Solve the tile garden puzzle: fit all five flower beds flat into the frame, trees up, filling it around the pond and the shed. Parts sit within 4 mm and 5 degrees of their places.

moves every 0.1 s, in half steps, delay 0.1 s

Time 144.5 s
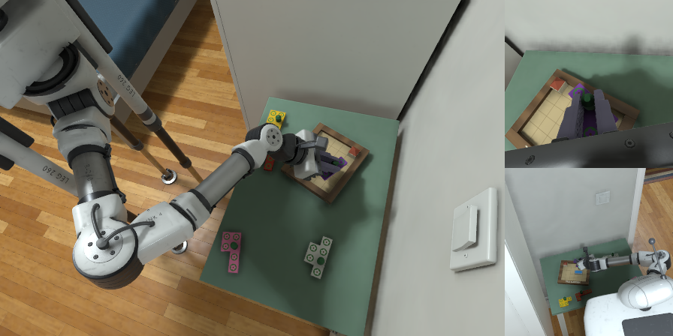C564 R536677329574567506509499400016e432610265

R540516533500470500500
R524528523500480500500
R509526510500490500500e515506509
R503514503
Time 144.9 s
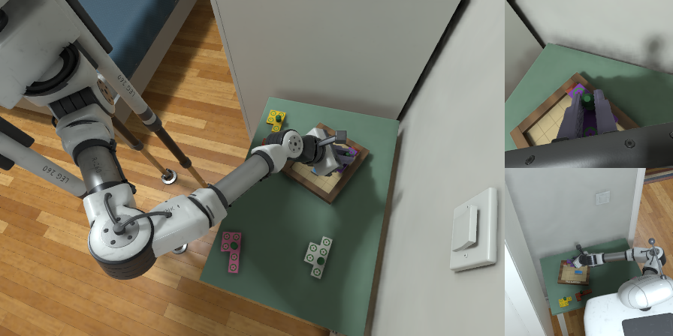C564 R543680335572567519527499404016e437610267

hold
R500500500
hold
R498512499
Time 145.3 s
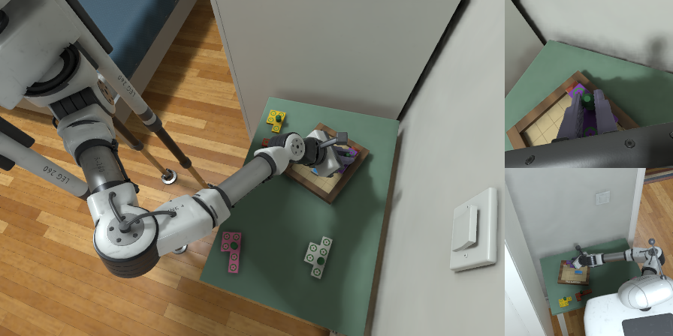C564 R543682335571567520528499404016e437610268

R495532495500502500500
R495538495500504500500
R497530497
R499520498
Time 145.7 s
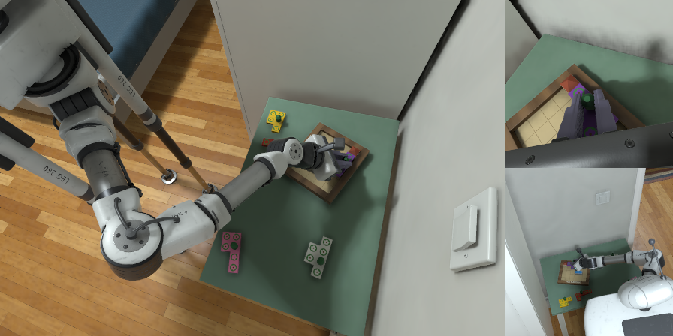C564 R542688334572567519526499404016e437616267

R502516499
R502510499500502500500
hold
R500500500
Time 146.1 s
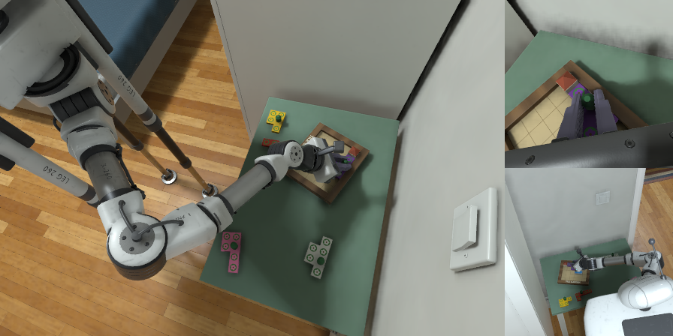C564 R543690334572567519526499403016e437619267

hold
R500502500500500500513
hold
hold
hold
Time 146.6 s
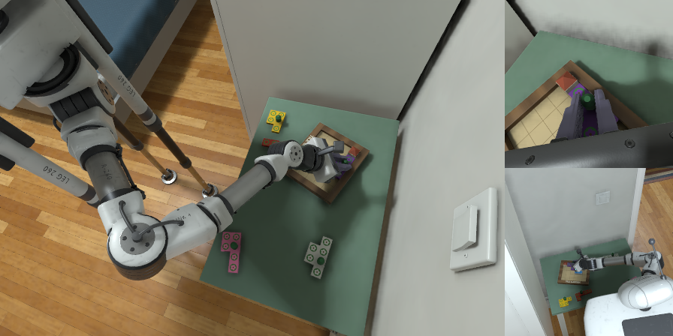C564 R542691334572567518525499403029e437619267

hold
R501484502e504476501
R500458500500500500511
R485440506500508500500
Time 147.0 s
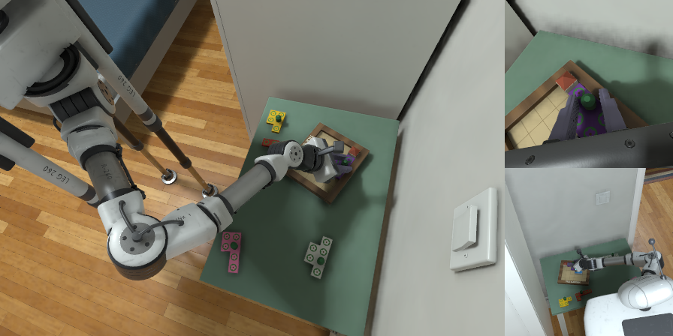C564 R543690334572567518525499403029e437618268

R460434514498520501500
R436452525500530500500e488500493
R423474528500538500500
R417492530500542500500
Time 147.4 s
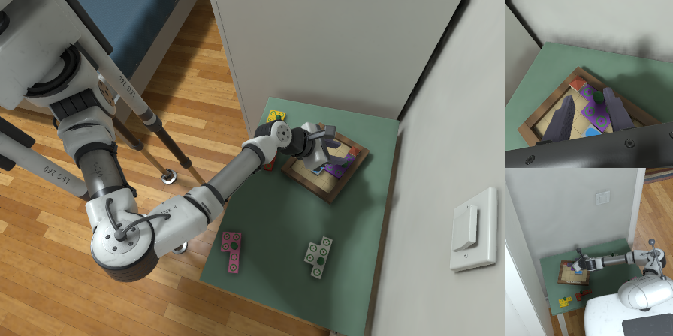C564 R535678337573567510514499401040e435613266

R416500528500542500500e527538518
R416500528500542500500
R413502531501542502500
R413500531501542502500e561530546
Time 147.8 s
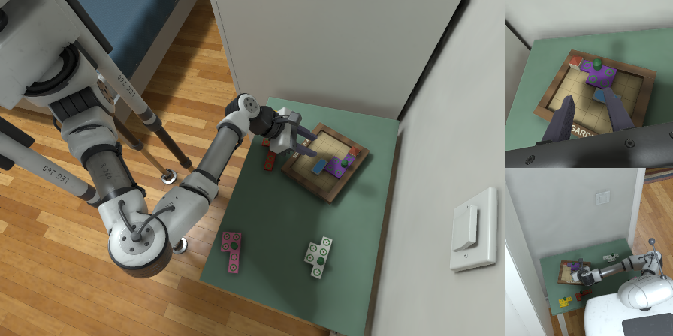C564 R518678343573567489485499401040e439620269

R413502531499544502500e579500558
R413508531498542501500e592468575
R411516533498542501500e598460590
R428530525498534501500e578476585
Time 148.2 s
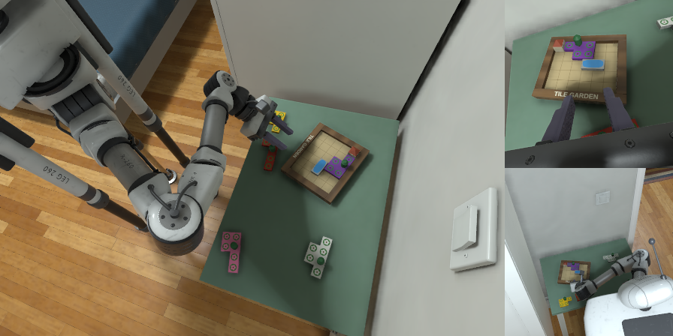C564 R498678350566567466454500411040e458619284

R455540516499522502500e553488563
R477534508501512502500e528494538
Re512500515
R498502501
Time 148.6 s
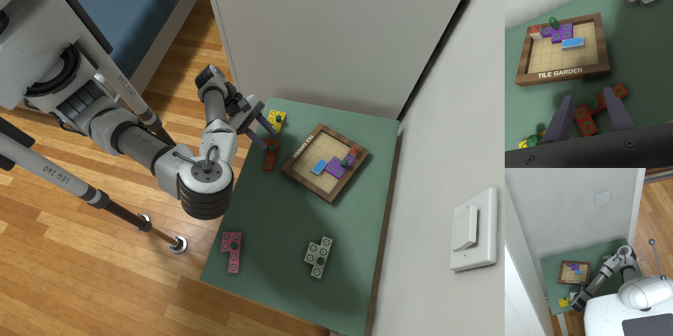C564 R490684353560567457441500419040e465617293

hold
hold
R505516497e505494505
R514536492e507486511
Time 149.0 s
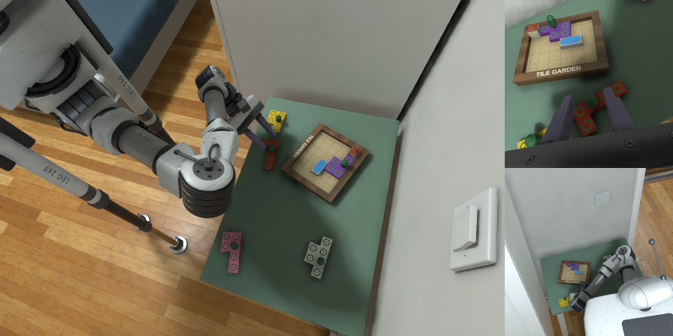C564 R490685353560568457441500419040e465617293

R516544490e511478518
R511540493e515474525
R503528497500500500500e514478521
hold
